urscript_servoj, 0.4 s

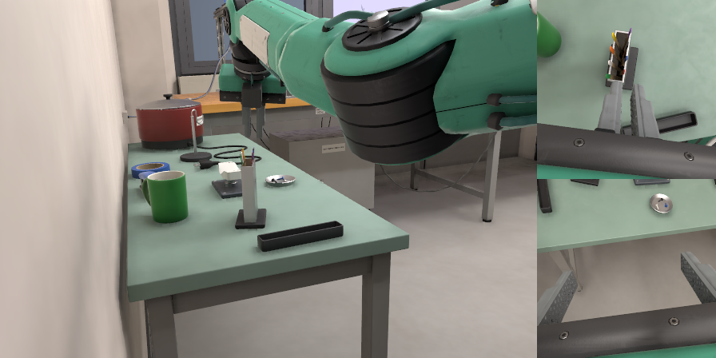R joints 0 61 27 130 -102 79 -17, 501 -413 282, 69 32 -65, 60 -75 27, 110. L joints 77 6 -62 59 -111 77 -20, 784 -54 198, 27 -39 -88, -90 -43 -8, 10. Torso joints 536. Camera 395 625 318, 45 -85 -27, -89 -46 -5
servoj([0.0070, 1.0704, 0.4727, 2.2610, -1.7842, 1.3739, -0.2950]) # right
rq_move(0) # right
servoj([1.3427, 0.1067, -1.0763, 1.0286, -1.9441, 1.3439, -0.3408]) # left
rq_move(231) # left
set_torso([0.536])

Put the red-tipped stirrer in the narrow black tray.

servoj([1.3344, 0.0956, -1.0816, 1.0016, -1.9472, 1.3259, -0.3563]) # left
